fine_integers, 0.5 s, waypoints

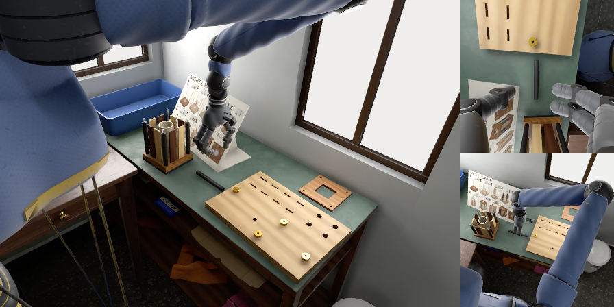R 658 -83 937, 0 1 -100, -98 22 0, 60, tips 0 -50 176, 15 32 161, -15 33 162. Camera -178 -670 1611, 70 44 -56, 56 -83 5
65808,-8299,93712,-19606,24500,110,5976,0,-4971,17624,1517,3233,16143,-1517,3276,16151

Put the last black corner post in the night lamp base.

66222,-9190,87793,-19983,24211,50,3417,0,-3035,16016,1517,2666,15974,-1517,2630,15942
